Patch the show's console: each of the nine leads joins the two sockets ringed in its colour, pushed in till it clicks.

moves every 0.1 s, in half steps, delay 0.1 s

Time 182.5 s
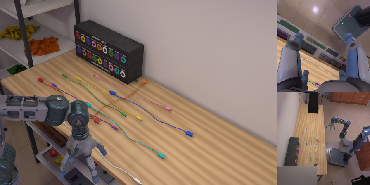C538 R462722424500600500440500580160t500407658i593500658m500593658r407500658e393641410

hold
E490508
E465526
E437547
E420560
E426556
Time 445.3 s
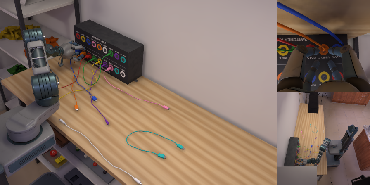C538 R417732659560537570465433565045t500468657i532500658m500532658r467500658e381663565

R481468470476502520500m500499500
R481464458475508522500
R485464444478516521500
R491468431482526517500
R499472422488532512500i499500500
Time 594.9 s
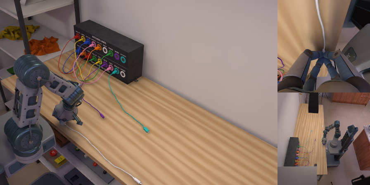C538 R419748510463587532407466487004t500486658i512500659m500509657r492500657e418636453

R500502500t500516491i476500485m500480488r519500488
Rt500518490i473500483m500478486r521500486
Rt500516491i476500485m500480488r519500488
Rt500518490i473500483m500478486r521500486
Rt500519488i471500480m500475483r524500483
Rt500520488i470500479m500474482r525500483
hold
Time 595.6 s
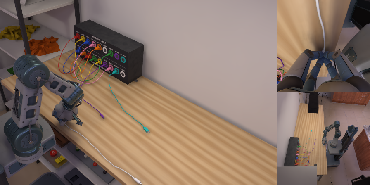C538 R419748511463587532407466487004t500486658i512500659m500509657r492500657e418636453

hold
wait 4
R500494500
R500482500
R500466500t500515492i477500486m500481489r518500489
R502452501500502500500t500511495i484500491m500488494r511500494
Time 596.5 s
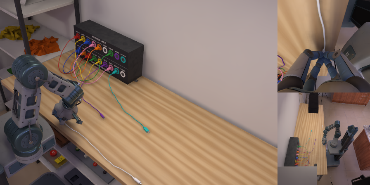C538 R419745510463587532407466487004t500486658i512500659m500509657r492500657e417636452

R509438512500508500500m500488493
R518432525500514500500t500511494i482500490m500486492r513500492
R530438539499524502500t500513493i479500488m500483490r516500490
R540446553499532502500t500515492i477500486m500481488r518500488
R544454558500536500500t500517491i474500484m500478486r521500487
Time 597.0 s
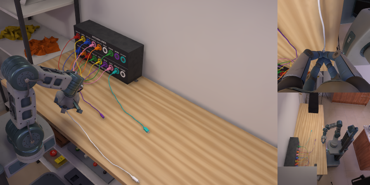C538 R424729517468588536406466501005t500486658i512500659m500510658r491500657e411634446

R546460559500538500500t500518489i472500481m500476484r523500484
R543462559502538501500t500517491i474500484m500479487r520500487
R545464560502538501500t500515491i477500485m500481488r518500488
R544464558501538498500t500513493i479500488m500484490r515500491
R544464558501538498500t500512494i482500489m500486492r513500492e506504518
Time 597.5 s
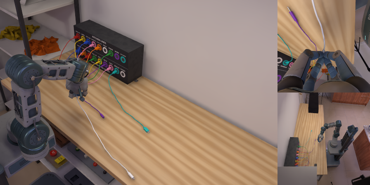C538 R435719531480587544411465529004t500486658i512500659m500510657r491500657e414634449

R543466559500536500500i482500490r513500493
R545474560500536500500m500486492
R547486564501538498500t500513493i480500488m500484490r515500491
R546498566501538498500t500512494i482500490m500486492r513500492
R546512570501538498500t500513493i480500488m500484490r516500491
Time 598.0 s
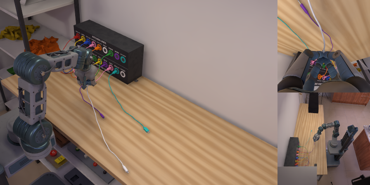C538 R450712549499588548428466561005t500486658i512500659m500510657r491500657e418634456

R550526575501538498500t500515492i477500486m500481488r518500489
R549536577501538498500t500517491i474500484m500479487r520500487
R548542579501536498500t500519490i472500482m500476485r523500485
R548546579501538498500t500520488i470500479m500474482r525500483e525532586
R551548578501538498500e523538589
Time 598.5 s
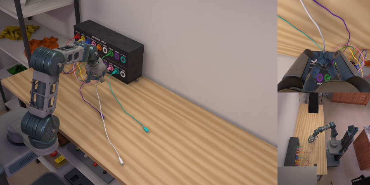C538 R463720569515588546453466581004t500486658i512500659m500509657r492500657e427638474

R547546576501536498500e524540592
R549544577501534498500
R548540571499530497500
R543532564499522497500
R541524556501514498500
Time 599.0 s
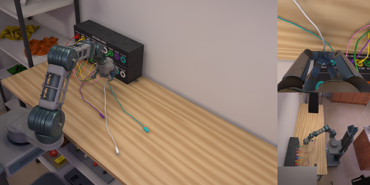C538 R476731588528588539479466592004t500486658i512500659m500509657r492500657e434648498

R538518545
R530512532501502498500
R519506523t500518490i473500482m500477485r521500486
R511502513t500516491i475500484m500480487r519500488
R505502503500500500500t500511495i483500491m500488493r511500494
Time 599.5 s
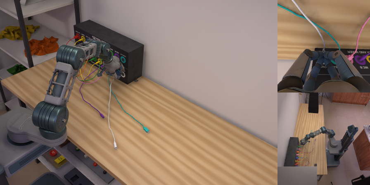C538 R484735598530588538483466593004t500486658i512500659m500509657r492500657e439655510

Ri484500491
R500498500
hold
hold
hold
R501498505
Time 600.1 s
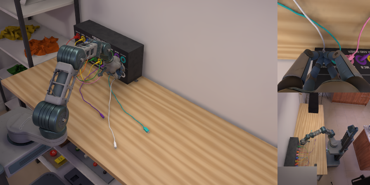C538 R485735598530588538483466593005t500486658i512500659m500510657r491500657e439655510

R505496510
R509498512
R508498510501500498500
R506498509505500496500
R507500507509500494500
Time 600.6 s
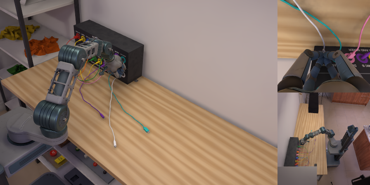C538 R487734601531587538483465592005t500486658i512500659m500510657r491500657e440656512

R506500506509500494500
R504500505509500494500
Rt500512494i481500489m500485492r514500492
Rt500514492i478500487m500482489r517500490
R503498502t500516491i475500485m500480487r519500488
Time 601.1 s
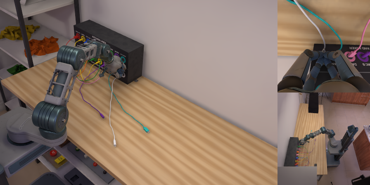C538 R487734602535583543481461590005t500486658i512500659m500510657r491500657e439656511

Rt500518490i473500483m500477486r522500486
Rt500519489i471500481m500475484r524500484
Rt500520488i469500479m500474482r525500483
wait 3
Ri470500479r524500483
Rt500514491i478500485m500482488r516500488
Rt500500496i496500493m500500496r499500496
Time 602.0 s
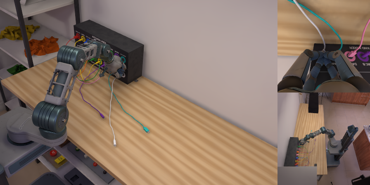C538 R487734602535583543481461590004t500486658i512500659m500509657r492500657e439656511

Rt500490499i511500498m500513500r485500501
Rt500488500i514500499m500515501r484500502
hold
Rt500496501i506500501r491500502
Rm500505502r492500502
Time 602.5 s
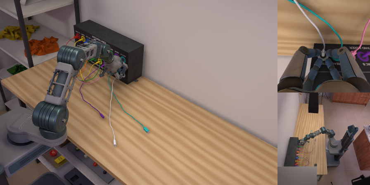C538 R487734602535583543481461590027t500475657i524500657m500521656r481500656e439656511

Rt500501500m500505501r491500502
R503498502t500501500m500506502r491500503
Rm500506502r490500503
R503496502m500506502r490500503
Rm500506502r489500503
Rm500506502r489500504
Rm500506502r489500504
R505496503505502496500r489500504e494506494
R505498503509502494500r488500504
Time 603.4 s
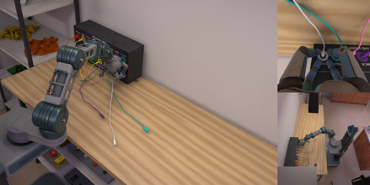C538 R487734601535583543481461590031t500475657i525500657m500525657r477500656e439656510

R503500502516502489500
R504504500521502485500
R503504499523504481500r488500504
R501506498527504479500
R501508498525504478500
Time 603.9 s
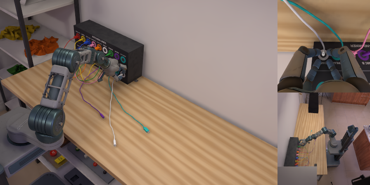C538 R487734601544572553478451585032t500475657i525500657m500526657r475500657e435656506

R502506497523502481500
R501504498517502487500m500502501
R501502498511502490500r493500502
R500502500506500494500m500498500
Rm500496499r496500501
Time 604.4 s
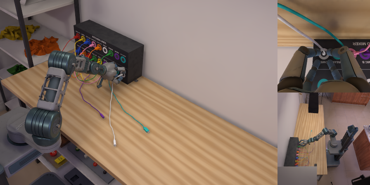C538 R487735600555554563472441575036t500475657i525500657m500529659r470500659e431659505

R502500501501500498500r498500501
hold
Rm500499499r499500500
Rr500500499
Rr501500500
Rr502500500
R500500500t500505500i495500500m500495500r506500500
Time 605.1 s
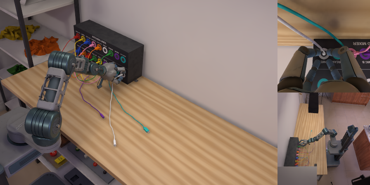C538 R487735601556553564471440575031t500475657i525500657m500525657r471500659e430659505

Rt500512500i488500500m500488500r515500499
Rt500512500i488500500m500488500r515500499
Rt500504498i494500497m500495497r508500496
Rt500512491i479500486m500483488r519500487
Rt500522483i465500473m500471477r529500476
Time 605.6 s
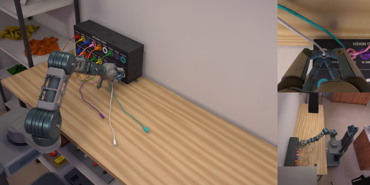C538 R487735600556553564471440575013t500482658i519500658m500514656r486500656e430659505

Rt500525482i462500470m500470475r530500475
Rt500524485i463500472m500473479r527500479
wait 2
R500498500
R500500500
hold
R500502500
hold
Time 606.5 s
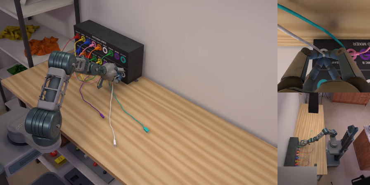C538 R487736601556553564471440575006t500484655i517500656m500509651r492500651e431659505

R501502498
R501502498
R500502500
hold
R503502502503500499500
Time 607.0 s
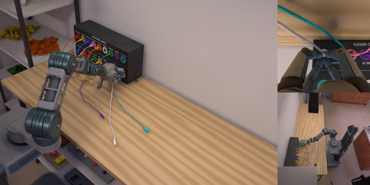C538 R487736601556553564471440575006t500484655i517500656m500509651r492500651e431660505

R506502506504500498500
R508502510505500496500
R510500511505500496500
R511500513505500496500
R511500513505502496500
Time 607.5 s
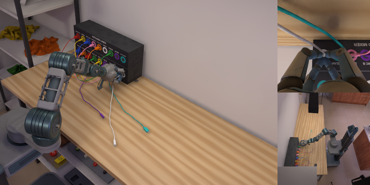C538 R488737601556550565470439573006t500484655i517500656m500509651r492500651e431661506

R512500515505502496500
R514500516508500495500
R516500517
R516500519505500496500
R518500520505500496500
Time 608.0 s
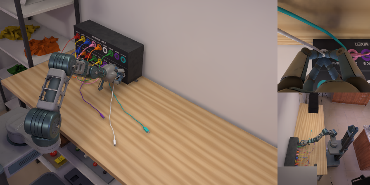C538 R488737602558547567468438571006t500484655i517500655m500509651r492500651e431662507

R520500521
R520500521505502496500
hold
hold
R513500513504500498500
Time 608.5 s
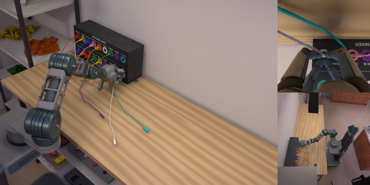C538 R488737602559546567468438571006t500484655i516500655m500509651r492500651e430663508

R507500507503500499500e499510497
R502500501500500500500
R498502499
R497502498
R495502497
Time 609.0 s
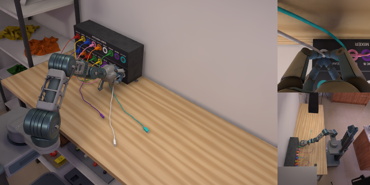C538 R488737602559546567468438571006t500484655i516500655m500509651r492500651e430663507

Rt500521487i467500477m500476483r523500483
Rt500524485i464500473m500473479r526500479
hold
hold
R497502498t500521487i467500477m500476483r523500483
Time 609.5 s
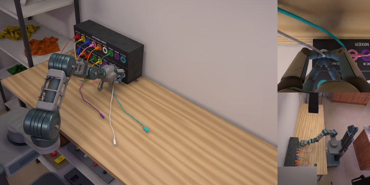C538 R488737602559545567468437571006t500484655i517500655m500509652r492500651e430663507

R498502499t500509494i482500489m500491494r508500494
R499502502t500495501i502500500m500510504r490500504
Rt500490502i509500502m500517505r483500505
R500502500t500490503i510500502m500515505r485500505
Ri509500502r490500503
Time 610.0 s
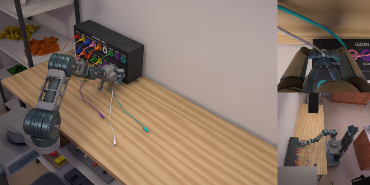C538 R488737602559546567468437571019t500479656i520500656m500516655r484500654e430663507

Rt500498500i507500501
Rt500501500i504500501m500504501r496500501
hold
Rt500501500m500504502r496500502
Ri499500500m500504502
R497494498m500505502r496500502
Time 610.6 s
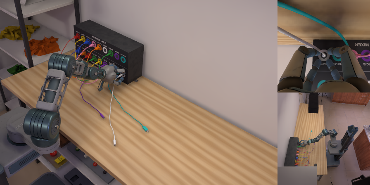C538 R488737601559546567468438571031t500474658i530500658m500524657r476500657e430663507

R493490493499500502500i498500500
R486484484495500504500i498500500m500504501r496500501
R480476476491500506500m500499500r500500499
R474468465485502512500i498500499m500498499r502500499
R470462458480506518500
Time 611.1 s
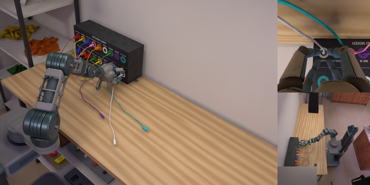C538 R485734598557549565469439573035t500474658i527500658m500528658r472500658e428659503

R471462452480514518500
R477466446482524517500m500499500r501500500
R481476444486532515500
R484482446487534513500
R487484448491536511500
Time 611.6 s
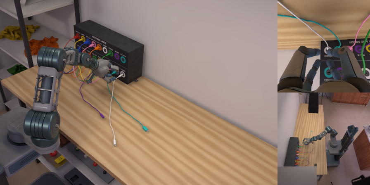C538 R478726585557567548491447584033t500474658i526500657m500526658r474500657e423648495

R489486449494536510500t500501500m500499500r501500500
R489488449494538510500i499500500
R489488449494538510500
R491490450494538510500e499488506
R491490450496536510500e502486508
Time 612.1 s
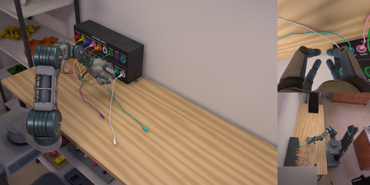C538 R474722570561575524524453585031t500475658i525500657m500525658r475500657e420646494

R493494451496538510500
R491496453498538508500
R492498455498538508500
R494500456499538506500
R496504460499538506500
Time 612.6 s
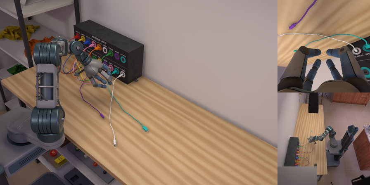C538 R472721558560580505551458575031t500475658i525500657m500525658r475500657e420644495

R495506462501538505500
R496510465501538505500
R496510465500538504500
R495510466500536504500
R495510466500536504500
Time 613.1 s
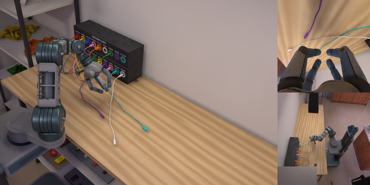C538 R470722546552584484578461549031t500475658i525500657m500525658r475500657e421645499

R496510465502538504500
R495512466502538504500
R496512465501536503500
R496510465501536503500
R496512465502536504500
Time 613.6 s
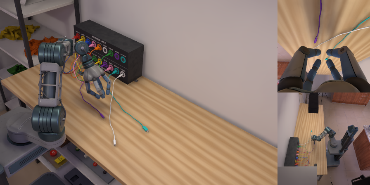C538 R468725536541585469591463520031t500475658i525500657m500525658r475500657e423647501

R496516465502536504500
R498520468502530504500
R500524474503522502500
R503526480502512501500
R503522488
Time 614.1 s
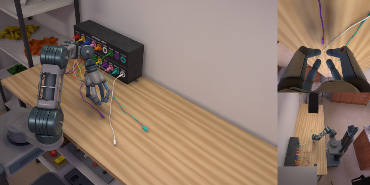C538 R467730528529587461594466492031t500475658i525500657m500525658r475500657e425649499

R502514497
hold
R502500501
R502500501
hold
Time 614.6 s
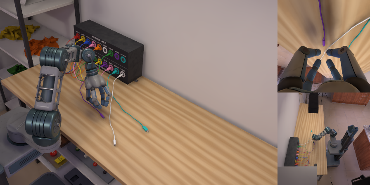C538 R467733526528587460593466490031t500475658i525500657m500525658r475500657e425651498

hold
R501512498
R502524497
R506538494
R506548494
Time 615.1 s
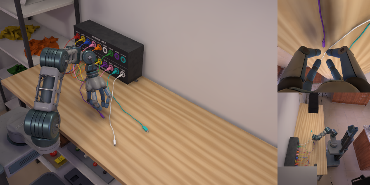C538 R468737526528587460593466490031t500475658i525500657m500525658r475500657e425652498

R505550496
R501542498
R500530500
R501518498
R500508500
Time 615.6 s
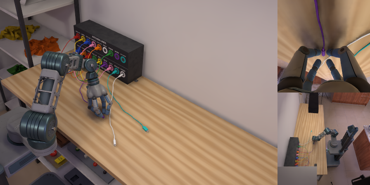C538 R469748525528587460593466490031t500475658i525500657m500525658r475500657e425657499

hold
Ri500500501
hold
Ri501500501
R501502498
Rt500498501
R501500498i502500501
R500498500
Ri502500501
R498500499500498500500
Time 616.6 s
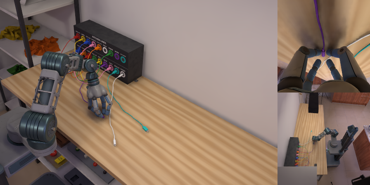C538 R469748525528587460593466490031t500475658i524500658m500525658r475500657e425657499

R498500499t500505500i495500500m500495500r505500500
hold
Rt500506500i494500500m500495500r505500500
Rt500506500i494500500m500494500r505500500
Rt500506500i494500500m500495500r505500500
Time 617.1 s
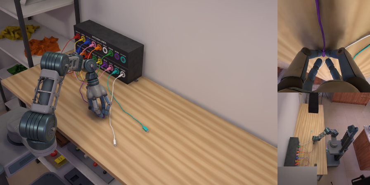C538 R468748525528588461594466491020t500481658i519500658m500520658r480500658e425657499

Rt500506500i494500500m500494500r505500500
Rt500506499i493500499m500494500r505500500
Rt500507499i492500499m500494500r505500500
R500500500t500507499i491500499m500494500r505500500
Rt500505499i491500498m500494500r505500500
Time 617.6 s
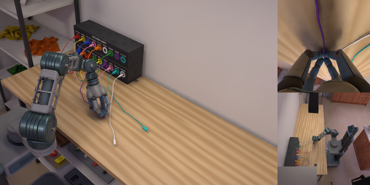C538 R468748525528588461594466491005t500487659i515500660m500512658r487500658e425657499

Rt500502498i491500497m500494499r506500499
Rt500505497m500496498r503500498
Rt500512494i481500490m500487492r513500492
Rt500519490i472500483m500477485r522500486
Rt500523486i466500477m500472480r528500481
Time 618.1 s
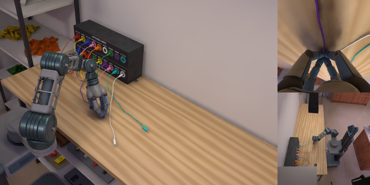C538 R468748525528588461594466491002t500487659i513500660m500509658r489500658e425657499

Rt500523487m500473481r527500482
Ri468500478
hold
hold
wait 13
R500492500
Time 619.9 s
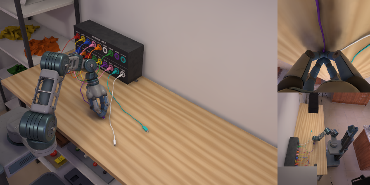C538 R468748525528588461594466491001t500488659i512500660m500508657r490500657e425657499

R500482500
R500464500t500520488i471500481m500477484r523500485
R499450502500498500500t500515492i479500488m500485491r515500491
R497436512500490500500t500513493i482500490m500488493r512500493
R494432525498480499500t500515492i479500488m500485491r515500491
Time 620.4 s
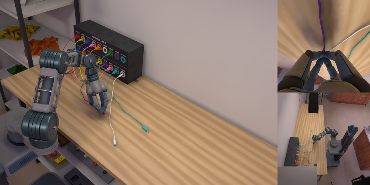C538 R468739525529588462594466492002t500488659i512500660m500508658r490500657e425653497

R493440538498472499500t500517491i476500486m500482489r518500489
R492454544498466499500t500518490i474500484m500479487r521500487
R491462546498462499500t500520489i471500482m500477485r523500486
R491466546500462500500t500522487i469500479m500475482r525500483
R490470548500462500500i468500478m500474481r526500482
